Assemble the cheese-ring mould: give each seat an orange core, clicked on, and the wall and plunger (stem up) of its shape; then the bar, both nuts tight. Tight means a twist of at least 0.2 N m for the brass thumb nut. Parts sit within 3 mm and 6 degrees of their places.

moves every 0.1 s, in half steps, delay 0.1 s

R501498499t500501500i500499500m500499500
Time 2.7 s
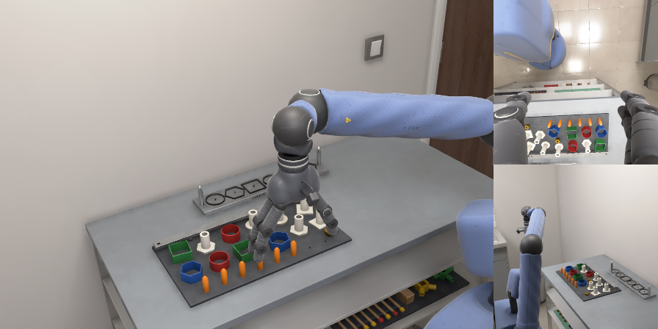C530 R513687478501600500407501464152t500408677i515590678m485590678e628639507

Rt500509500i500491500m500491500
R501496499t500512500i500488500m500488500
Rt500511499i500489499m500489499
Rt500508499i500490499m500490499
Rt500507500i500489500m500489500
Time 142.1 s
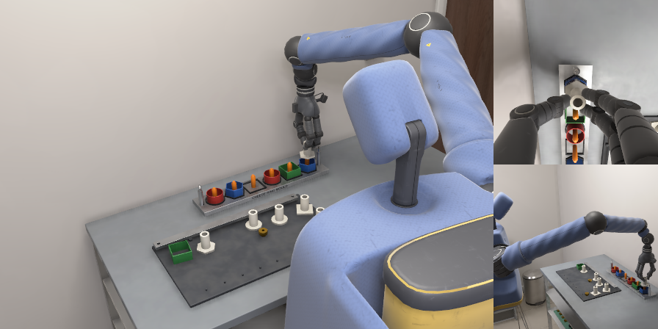C530 R540729667502600497543497410015t500481676i515519678m485518678e608615587

R497502497
R500508496
R500514496
R499520497
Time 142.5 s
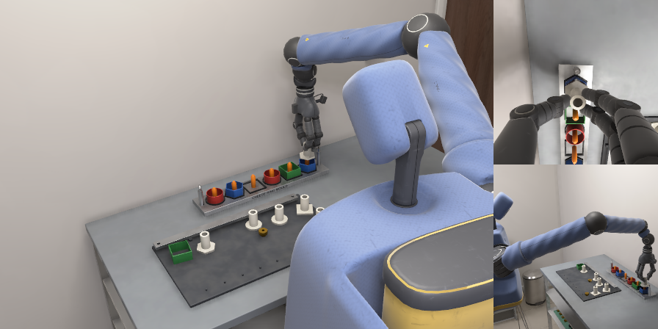C530 R540731667502600497544496410015t500481676i515519678m485518678e608616587

R499522497
R499524497
R499522497
R499522497
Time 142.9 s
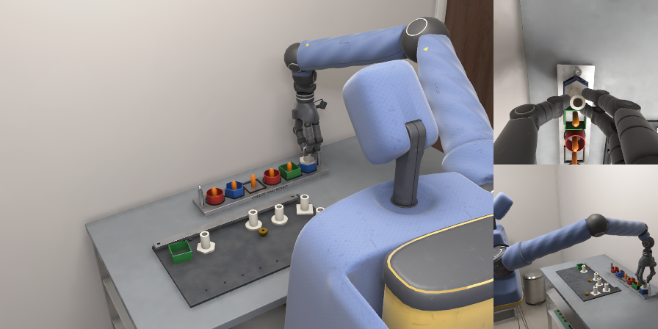C530 R540736667502600497544496410015t500481676i515519678m485518678e608619588

R499520497
R499518497e500532511
R499514497e502534512
Re496526509
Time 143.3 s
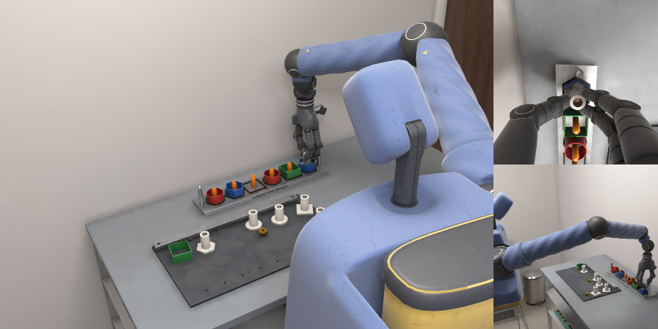C530 R540741667502600497544496410015t500481676i515519678m485518678e608623590

R499498497
hold
hold
R499498497t500507498i500494498m500494498
R499500497t500502499i500498499m500498499
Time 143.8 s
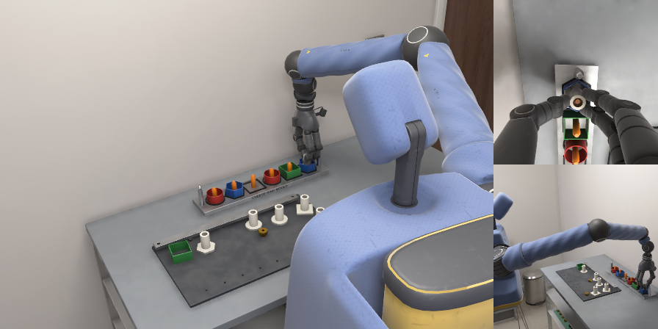C530 R540742667502600497544496410016t500480676i515520678m485518678e609625590

Rt500499500i500501500m500501500
Rt500498500i500502500m500502500
Rt500497500i500503500m500503500
R499496497t500496500i500504500m500504500
R500480496t500491500i500508500m500509500
R500460496500502500500i500505500m500507500
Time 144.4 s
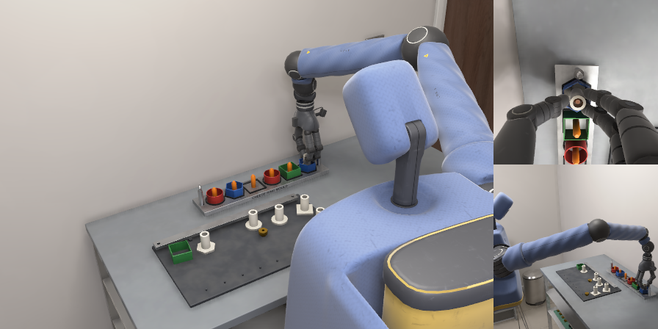C530 R540741667502600497544496410026t500475676i515525678m485523678e609624590

R499438497500506500500t500495500
R499430493500508500500i500501500
R497446475500510500500
R495470455502512501500
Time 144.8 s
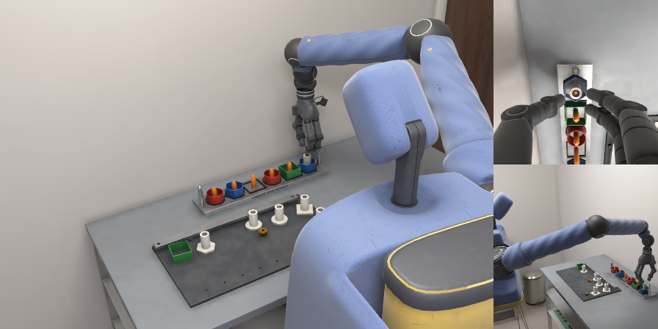C530 R539729665502600497539496408035t500470676i515528678m485528678e611618588

R491492427502516501500
R489504405500520500500e552496495
R484506390500524500500e550498494
R482506385502526501500e550502494
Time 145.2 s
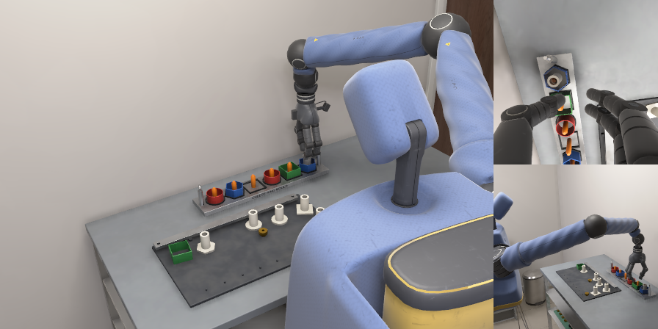C530 R538729650501600498527498404035t500470676i515528678m485528678e620616587

R484508386499526502500
R484508386499526502500
R484510386499524502500
R486510386500522500500e522510500
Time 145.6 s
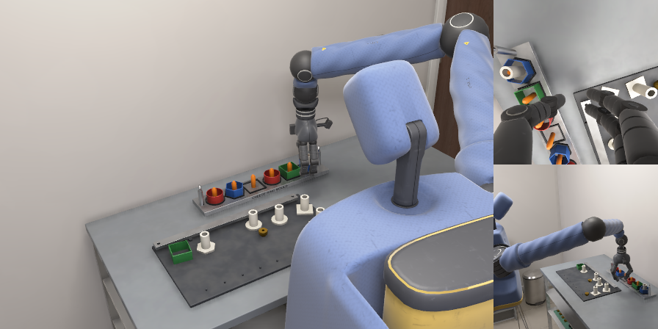C530 R534731626500600500508500400035t500470676i515528678m485528678e631616585

R486510397498518499500e513506501
R487510415497514501500e506510502
R492518445497510501500
R496522473
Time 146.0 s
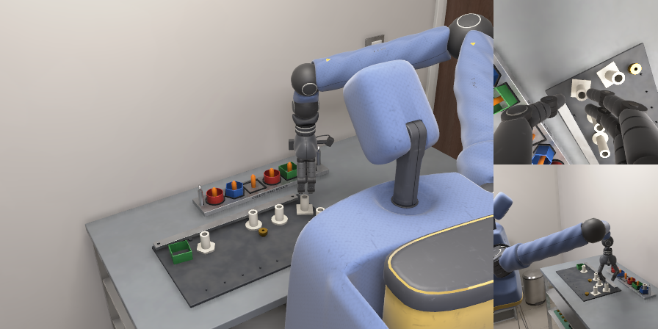C530 R532734606500600501496501400035t500470676i515528678m485528678e635617585

R497516490
hold
hold
hold
hold
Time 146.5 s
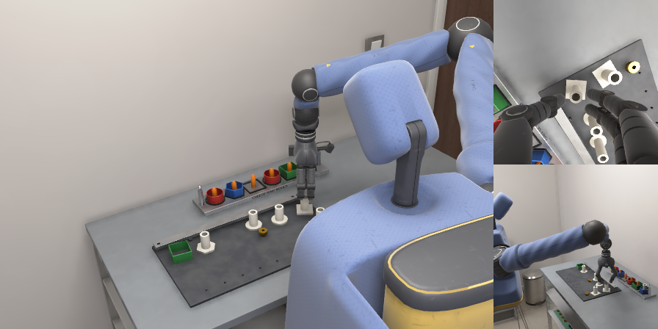C530 R532737604500600500495500400035t500470676i515528678m485528678e635620586

R496512498
R496526498501500498500t500504500i500496500m500496500
R496532498t500505500i500495500m500495500
R496526498m500495500
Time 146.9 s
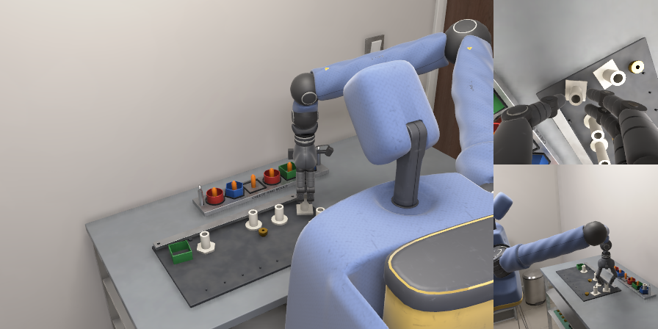C530 R531742604500600500495500400030t500473676i515525678m485525678e633622587

R499512497t500505500i500495500m500495500
R501502498t500505500i500495500m500495500
Rt500505500i500495500m500495500
R499498497t500505500i500495500m500495500
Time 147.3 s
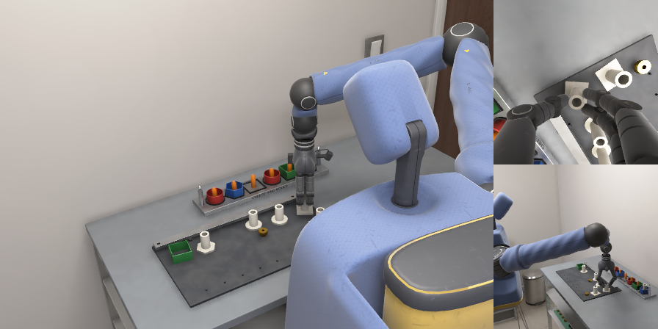C530 R531744605500600500495500400020t500478677i515521678m485520678e633623588

Rt500499500i500499500m500495500
Rt500499500m500498500
Rt500505498i500497499m500498499
Rt500510497i500495498m500497498
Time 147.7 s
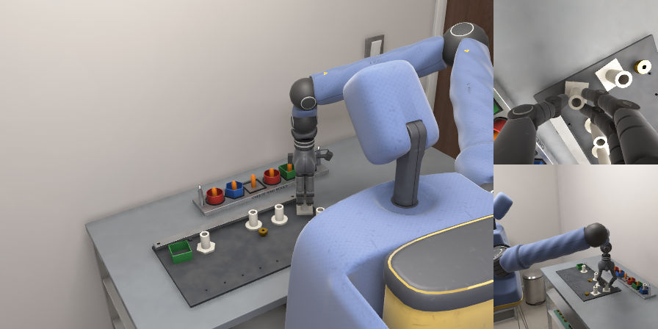C530 R531744605500600500495500400018t500478677i515519678m485517678e633624588

Rm500496498
Ri500494498
R499494497t500507498m500495498
R499484497m500494498
R499470502
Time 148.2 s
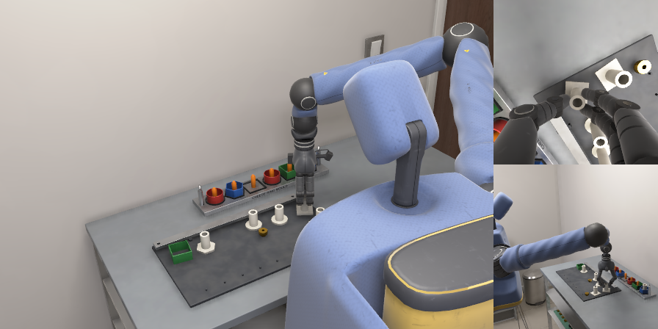C530 R531744604500600500495500400016t500480676i515519678m485518678e633623588

R496458516500496500500t500507497e499478493
R492450536500490500500
R490456563500482500500i500493498
R488470584500476500500t500508497
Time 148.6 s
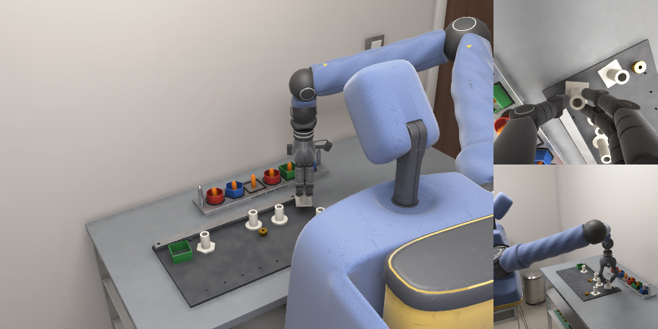C530 R531735610500600500500500400015t500480676i515519678m485518678e631618586

R486474594500470500500m500493498e458490502
R485474595500468500500t500509497i500492498e452488502
R485470595502468501500e447488502
R486472594503468499500i500492497e443492503
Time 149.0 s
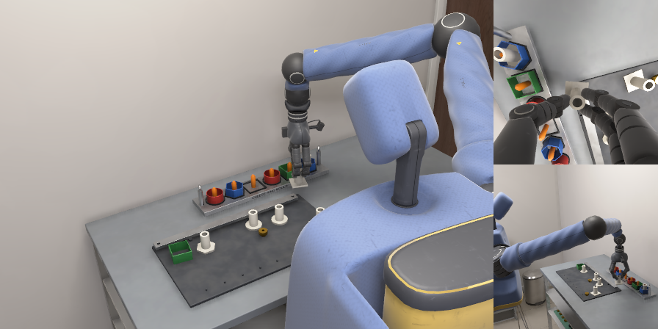C530 R528730631500600498522498402015t500480676i515519678m485517678e622615586

R486476594503468499500m500493497e434496503
R486482589502472501500e431502505
R488488577502478501500
R490496561503484499500
